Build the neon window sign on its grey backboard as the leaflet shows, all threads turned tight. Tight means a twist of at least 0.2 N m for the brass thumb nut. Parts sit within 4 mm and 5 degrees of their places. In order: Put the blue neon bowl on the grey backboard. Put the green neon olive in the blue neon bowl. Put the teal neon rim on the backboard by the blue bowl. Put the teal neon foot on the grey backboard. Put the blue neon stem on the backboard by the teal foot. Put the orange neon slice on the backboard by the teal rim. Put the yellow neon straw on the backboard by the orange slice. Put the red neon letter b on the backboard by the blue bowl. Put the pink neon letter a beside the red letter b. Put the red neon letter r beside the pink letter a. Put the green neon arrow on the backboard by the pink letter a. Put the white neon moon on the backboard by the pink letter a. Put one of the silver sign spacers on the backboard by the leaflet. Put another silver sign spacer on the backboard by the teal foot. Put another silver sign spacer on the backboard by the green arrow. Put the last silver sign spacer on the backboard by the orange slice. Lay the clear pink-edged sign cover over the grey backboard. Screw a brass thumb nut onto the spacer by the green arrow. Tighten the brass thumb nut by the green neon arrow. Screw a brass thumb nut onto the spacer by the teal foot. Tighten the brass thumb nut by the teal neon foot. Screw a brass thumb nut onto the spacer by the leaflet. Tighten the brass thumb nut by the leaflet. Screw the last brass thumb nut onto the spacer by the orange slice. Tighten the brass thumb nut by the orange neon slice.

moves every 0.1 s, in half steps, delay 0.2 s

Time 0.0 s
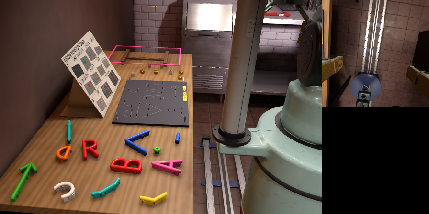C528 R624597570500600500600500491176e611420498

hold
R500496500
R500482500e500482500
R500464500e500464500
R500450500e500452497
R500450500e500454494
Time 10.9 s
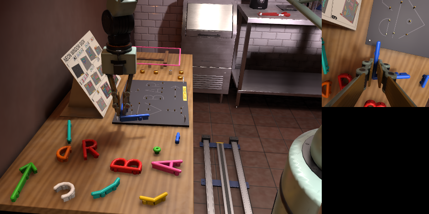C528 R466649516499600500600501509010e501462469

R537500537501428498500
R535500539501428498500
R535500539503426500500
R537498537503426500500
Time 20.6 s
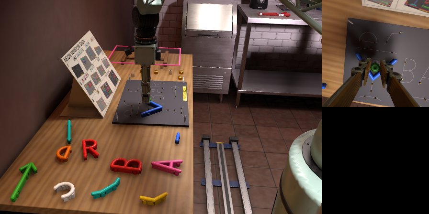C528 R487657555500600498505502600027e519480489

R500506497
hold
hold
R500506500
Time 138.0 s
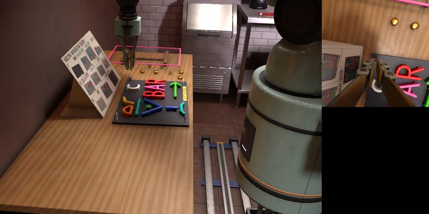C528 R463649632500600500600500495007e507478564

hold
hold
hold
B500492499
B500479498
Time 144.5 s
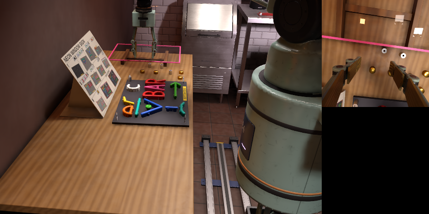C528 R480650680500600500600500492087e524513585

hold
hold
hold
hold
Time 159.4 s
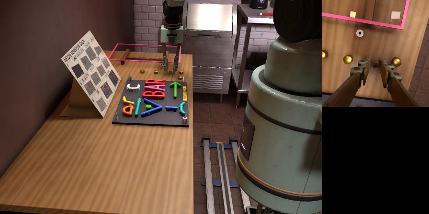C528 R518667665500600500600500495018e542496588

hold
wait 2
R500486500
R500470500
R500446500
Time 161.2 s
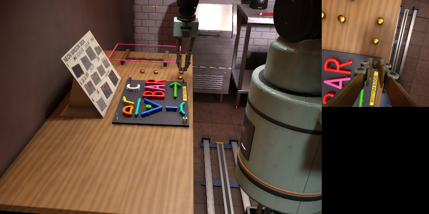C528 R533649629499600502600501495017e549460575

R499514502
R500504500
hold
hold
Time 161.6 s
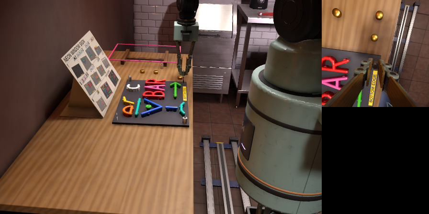C528 R533653629500600499600500495017e549464577

hold
R501502498
R504504498
R503508500
R500510500
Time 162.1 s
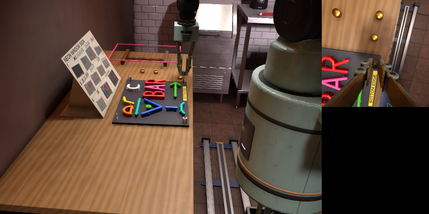C528 R533653629500600500600500495017e549463577

R500512500
R500512500
R500512500
R500510500
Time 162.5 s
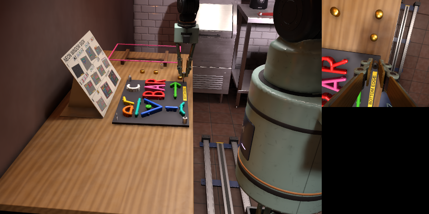C528 R534655629500600500600500495017e549465578

R500506500
hold
hold
hold
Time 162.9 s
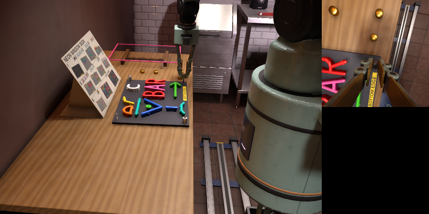C528 R534657629500600500600500495017e549467579

R500508500
R500518500
R500526500
R500526500
R500520500
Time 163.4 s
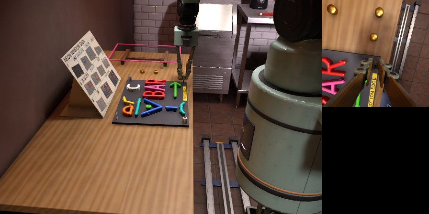C528 R534660629500600500600500495017e548468579

R500514500
hold
hold
hold
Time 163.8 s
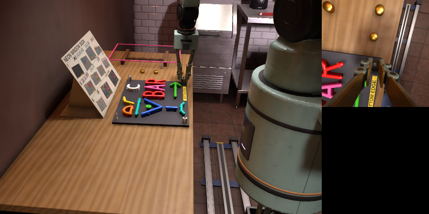C528 R534664629500600500600500495017e548472581

R500500500500500500511
hold
hold
hold
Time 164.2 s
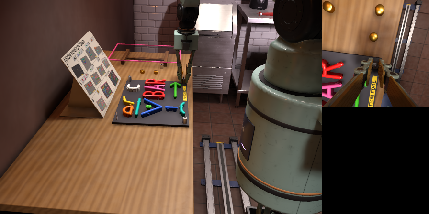C528 R534664629500600500600500495017e548472581

hold
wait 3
R500492500
R500476500
R499454502
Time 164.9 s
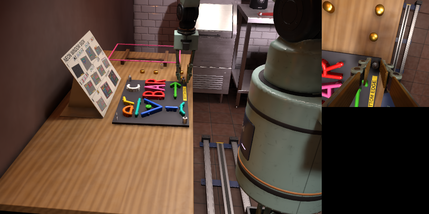C528 R534663629500600500600500495029e548472581

R498432506
R485430529
R469452563
R451478595498500499503
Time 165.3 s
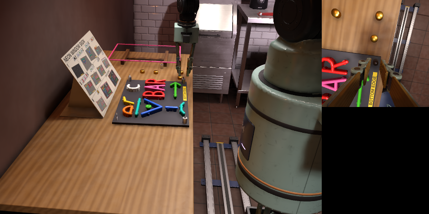C528 R533652630500600501600500495029e549465578

R444494613
R442498622502500501505
R440504623
R439504622
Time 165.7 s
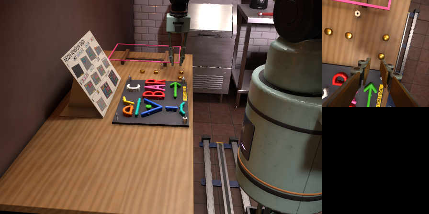C528 R523647650501600499600499495034e546469579

R440504618
R446512607506500502503
R455532591
R466550566
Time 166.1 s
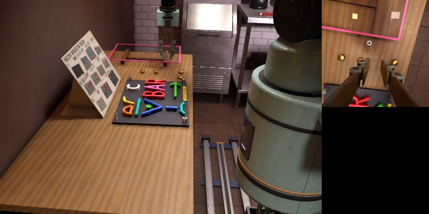C528 R510647677501600497600499495037e540496587

R481556537
R494546513
R500524503
hold
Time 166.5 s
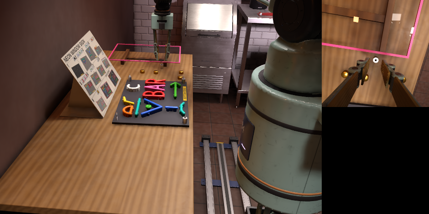C528 R505657686501600498600499495037e538514590

hold
hold
R502510501
R502518504
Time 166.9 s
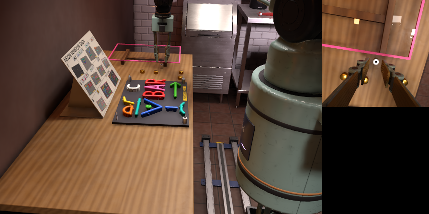C528 R505658686500600500600500495037e538512590

R502530504
R502536501
R501536498
R500528500
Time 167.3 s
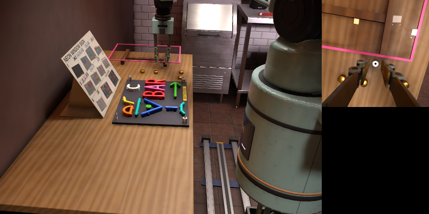C528 R506662687500600500600500495037e539516591

R500514500
hold
hold
R500500500500498500472
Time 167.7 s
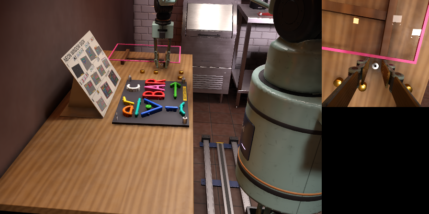C528 R506667687500600500600500495037e538520591

hold
hold
hold
hold
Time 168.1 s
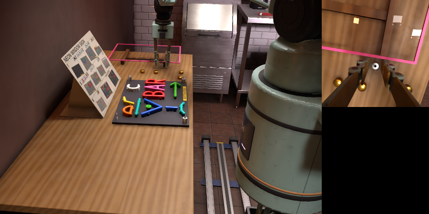C528 R506667687500600500600500495037e538520591

hold
hold
hold
hold
hold
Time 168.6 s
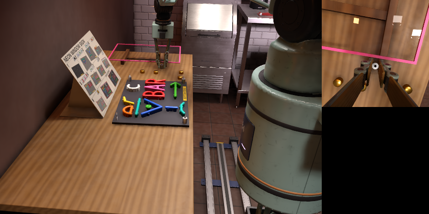C528 R506667687500600500600500495017e538520591

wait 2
R500484500
R500464500
R500438500
R498422496
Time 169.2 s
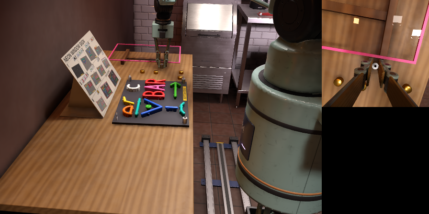C528 R506665687500600501600500495016e538519591

R493422475
R485434450
R473462415
R465486388
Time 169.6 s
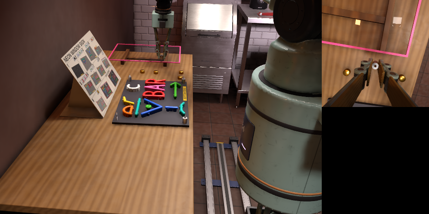C528 R505650683499600501600501495016e539505589

R460500372
R460500369
R460498369
R460500369
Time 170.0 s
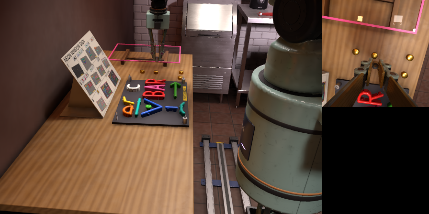C528 R497647660499600503600501495016e532483580

R461500371
R460502372
R460500372
R461500371
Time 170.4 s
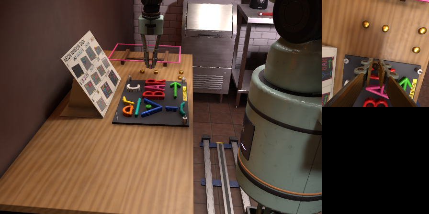C528 R489647632499600503600501495016e523469569

R461500371
R460502369
R459502374
R460502372
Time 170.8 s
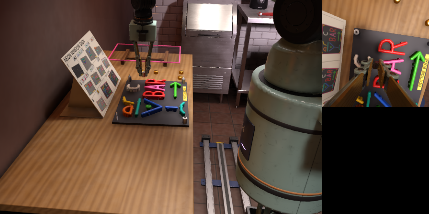C528 R480647602499600503600501495016e511457555

R460502372
R459500371
R461502371496500499500
R460502369
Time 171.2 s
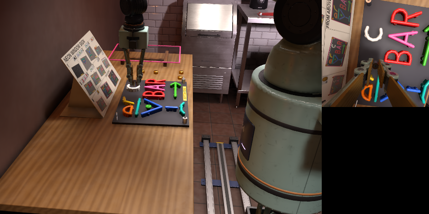C528 R472647578500600502600500495016e502453545

R459502371
R459502374
R463506381
R469510393
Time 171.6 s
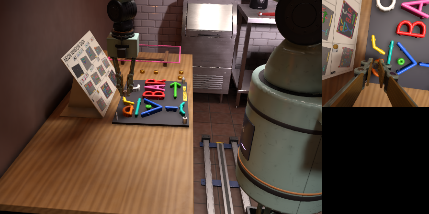C528 R463647547500600502600500495016e486448526

R478524431
R489534470
R497530495
R499518502
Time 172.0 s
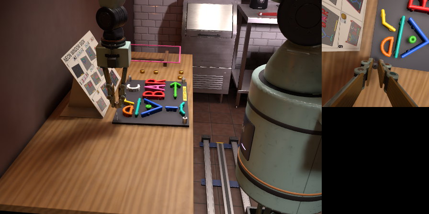C528 R458650532500600502600500495016e478449517

hold
hold
hold
hold
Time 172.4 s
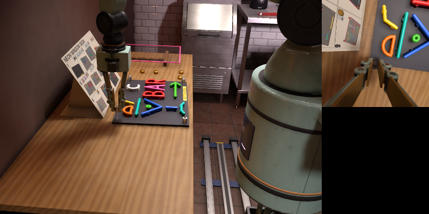C528 R458653532500600500600500495016e477453518

R496502502
R494506500
R494508500
R497512500
R500512500
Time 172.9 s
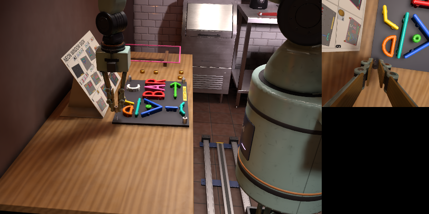C528 R457654532500600500600500495016e476453518

R500512500
R500514500
R498510499
hold
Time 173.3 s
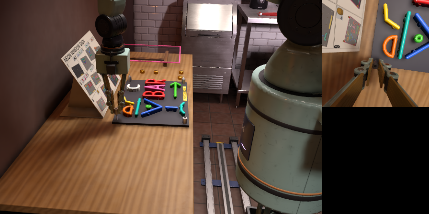C528 R457656532500600500600500495016e475456519

hold
hold
R500510500
R500520500
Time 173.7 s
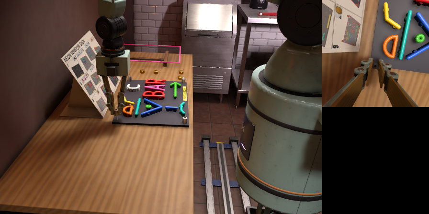C528 R457658532500600501600500495016e475457519

R500526500
R498526499
R498520499
R498514499
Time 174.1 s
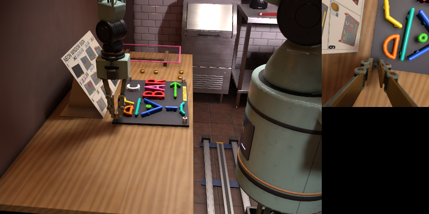C528 R457662532500600500600500495016e473460520

R500508500
hold
hold
R498502499500500500511
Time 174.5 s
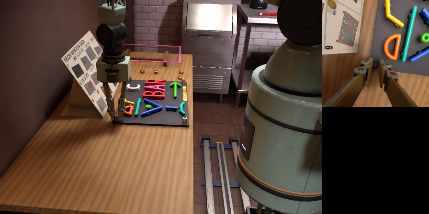C528 R457664532500600500600500495016e472463521

hold
hold
hold
hold
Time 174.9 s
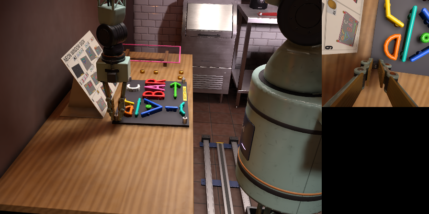C528 R457664532500600500600500495022e472463521

hold
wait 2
R500492500
R500478500
R500456503
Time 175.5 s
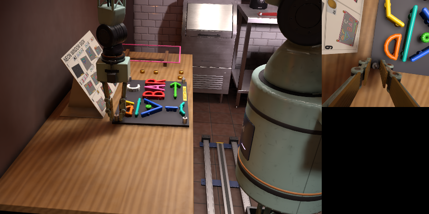C528 R457664532500600500600500495028e472463521

R502434507500502500500
R505430531503512505503
R510448565506524511500
R512472596510534516505
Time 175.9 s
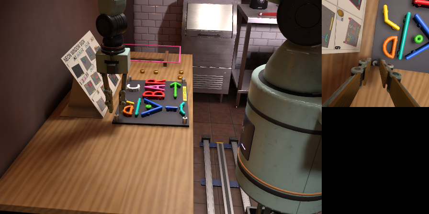C528 R457653533499600501600501494028e476455519

R512484614511540518500
R514488621513544522503
R516490625514542523500
R517492626517542523503
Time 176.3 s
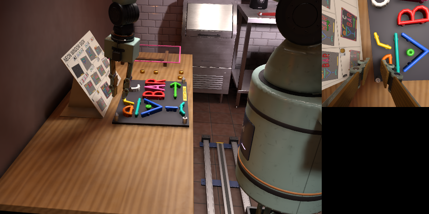C528 R460647553489599510594514469035e487448527

R516492631520542523500
R516494634521540521503
R516496634525540520500
R516498631527538518503
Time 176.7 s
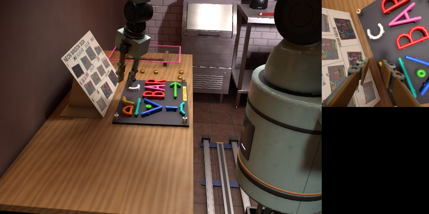C528 R463645580478594525577532445041e498449539

R516498634528538517500
R518500635529538515503
R516502634532536515500
R516504631534534513503
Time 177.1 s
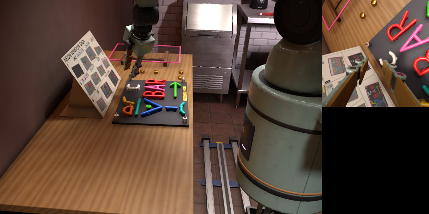C528 R467644609477586545555550433047e503455548

R516504631534534513500
R516506631536534513503
R516508631538536512500
R516510631538534512503
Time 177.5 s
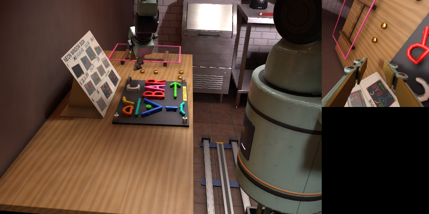C528 R471645637482573566532567434053e504467556

R515510629539534513500
R517512626542534513500
R514516618540532511500
R511522600535526509503
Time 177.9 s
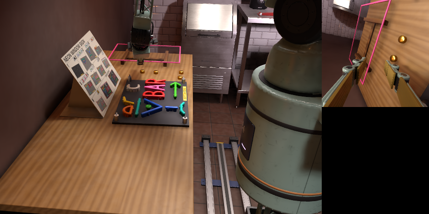C528 R475647668497552585508585448056e500491565

R510532577526516507500
R504540554517508504500
R504542535
R500532518
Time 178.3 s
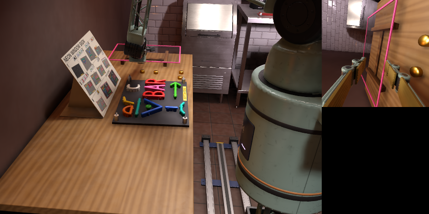C528 R477653686507538592497593462060e498512570

R499516507
hold
hold
hold
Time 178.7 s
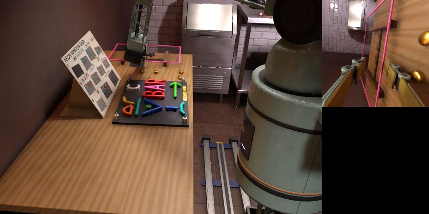C528 R477657688507536593497593464060e498518571

hold
hold
R499500502
hold
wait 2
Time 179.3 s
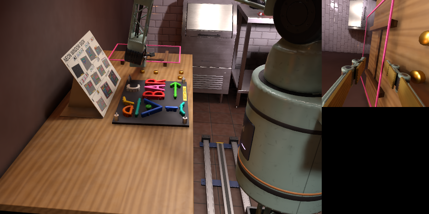C528 R477657689506536593497593464060e498518571

R499504510
R500508521
R503512530
R504514532
R502514534
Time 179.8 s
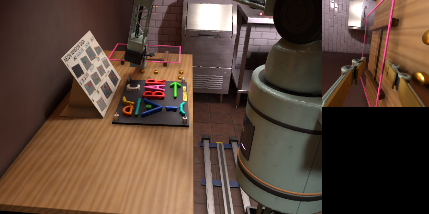C528 R477658692507536593497593464060e499520572

R502514534
R502512531
R502512528
R501508517
